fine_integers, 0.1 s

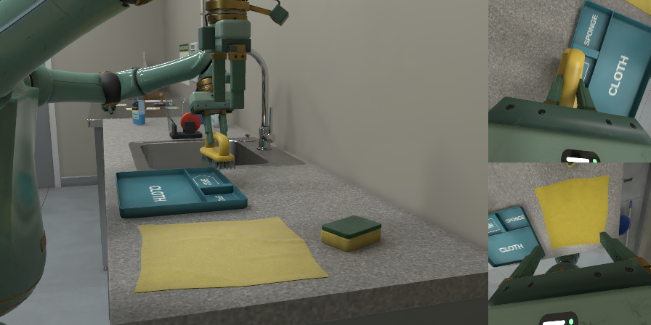R 474 -144 1166, 0 0 -100, 0 -100 0, 110. L 549 261 1029, 4 -40 -92, -100 -9 0, 26. Base. Camera 279 -926 1231, 27 94 -21, 96 -28 0
47442,-14393,116582,-31412,-8,30,11000,54898,26079,102864,20886,-19102,4431,2557,0,0,0

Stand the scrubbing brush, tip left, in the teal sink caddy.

47436,-14400,116584,-31417,-11,21,11000,52963,26279,101935,20097,-19758,4141,0,23,1,2
